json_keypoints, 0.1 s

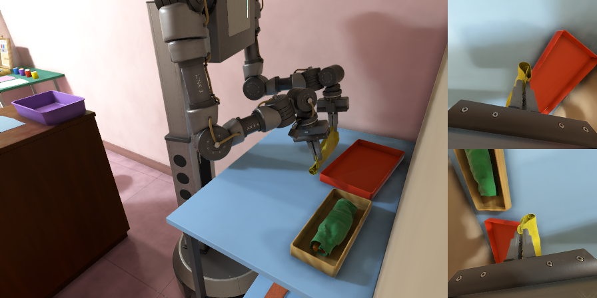R 425 -94 122, 32 1 -95, -94 15 -32, 4. L 463 146 121, 16 -11 -98, 98 -13 17, 4. Base. Camera 464 -943 623, -36 80 -49, 93 37 -7
{"right": {"points": [386.5, -94.7, 235.7, 436.6, -95.8, 126.0, 414.1, -92.3, 118.3]}, "left": {"points": [443.6, 159.9, 238.5, 474.1, 144.8, 122.8, 451.0, 148.0, 118.7]}, "base": [0.0, 0.0, 0.000]}

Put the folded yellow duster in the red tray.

{"right": {"points": [400.5, -50.2, 236.3, 450.4, -53.0, 126.3, 426.4, -44.9, 118.5]}, "left": {"points": [495.9, 194.9, 240.1, 526.0, 178.6, 124.4, 501.5, 186.2, 119.8]}}
